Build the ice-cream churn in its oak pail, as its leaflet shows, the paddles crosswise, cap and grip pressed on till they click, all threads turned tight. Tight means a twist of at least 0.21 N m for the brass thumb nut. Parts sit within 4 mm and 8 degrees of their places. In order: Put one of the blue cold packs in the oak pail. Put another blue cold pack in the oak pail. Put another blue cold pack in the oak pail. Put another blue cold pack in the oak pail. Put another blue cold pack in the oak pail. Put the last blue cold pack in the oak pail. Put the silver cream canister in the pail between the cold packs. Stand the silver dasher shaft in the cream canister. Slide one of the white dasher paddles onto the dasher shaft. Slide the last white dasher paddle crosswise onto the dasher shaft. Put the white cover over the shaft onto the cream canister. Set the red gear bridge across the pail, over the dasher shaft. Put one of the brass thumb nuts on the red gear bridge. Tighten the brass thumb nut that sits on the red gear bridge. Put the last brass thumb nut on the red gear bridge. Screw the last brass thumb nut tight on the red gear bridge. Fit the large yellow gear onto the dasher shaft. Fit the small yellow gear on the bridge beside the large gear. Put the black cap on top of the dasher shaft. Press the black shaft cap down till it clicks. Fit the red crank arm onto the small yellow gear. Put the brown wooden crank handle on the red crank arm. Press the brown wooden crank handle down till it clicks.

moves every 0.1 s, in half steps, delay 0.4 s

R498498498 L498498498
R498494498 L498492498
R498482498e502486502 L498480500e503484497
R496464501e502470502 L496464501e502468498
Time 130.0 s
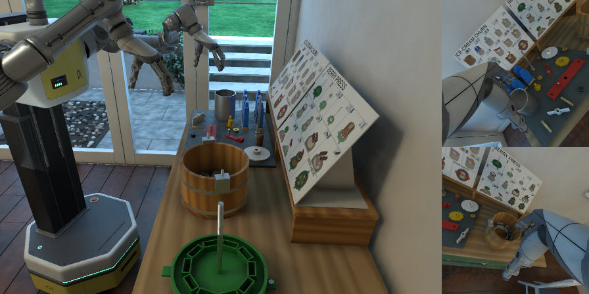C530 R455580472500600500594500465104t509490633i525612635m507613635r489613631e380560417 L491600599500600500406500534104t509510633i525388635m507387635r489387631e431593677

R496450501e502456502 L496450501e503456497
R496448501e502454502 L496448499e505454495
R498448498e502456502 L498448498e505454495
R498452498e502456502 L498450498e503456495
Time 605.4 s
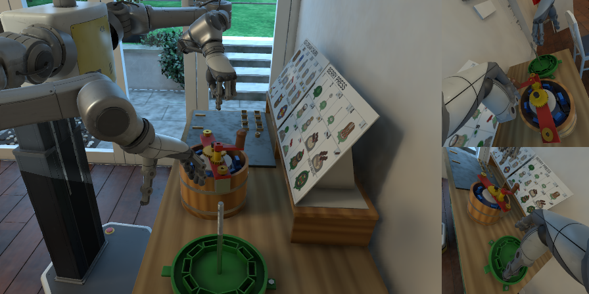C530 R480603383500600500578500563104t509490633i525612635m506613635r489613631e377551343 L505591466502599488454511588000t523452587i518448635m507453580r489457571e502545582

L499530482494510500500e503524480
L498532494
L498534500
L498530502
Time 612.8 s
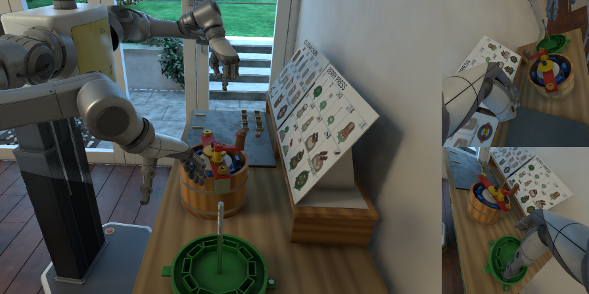C530 R480603383500600500578500563104t509490633i525612635m506613635r489613631e377552343 L508587501500600500439500580000t520454607i516429639m507453580r489457571e490565606

hold
hold
hold
hold
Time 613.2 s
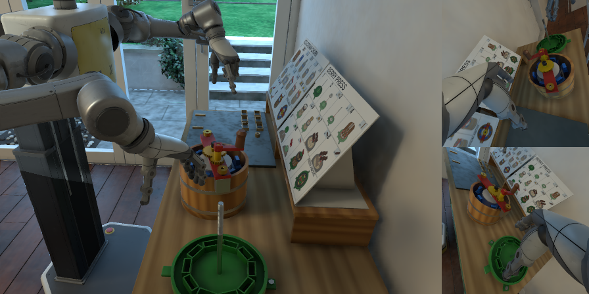C530 R480603383500600500578500563104t509490633i525612635m506613635r489613631e377552343 L508587501500600500439500580071t509508634i516389634m507453580r489457571e490565606

hold
hold
hold
hold
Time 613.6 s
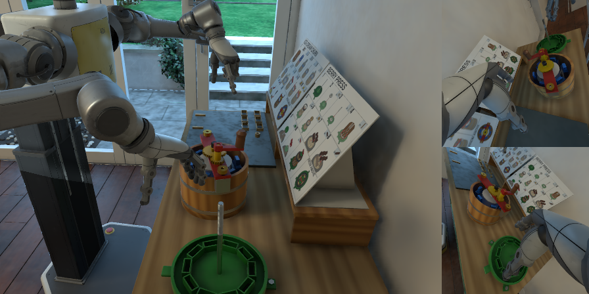C530 R480603383500600500578500563104t509490633i525612635m506613635r489613631e377552343 L508587501500600500439500580073t509510633i516388634m507453580r489457571e490565606

hold
hold
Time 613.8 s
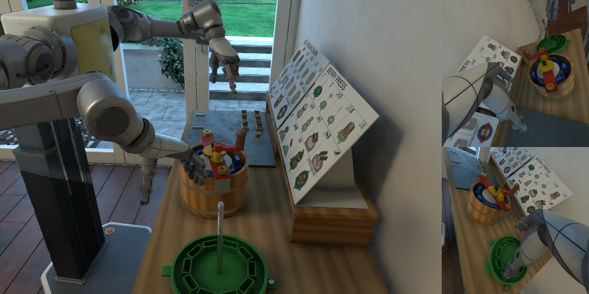C530 R480603383500600500578500563104t509490633i525612635m506613635r489613631e377552343 L508587501500600500439500580073t509510633i516388634m507453580r489457571e490565606

hold
hold
hold
hold
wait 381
done
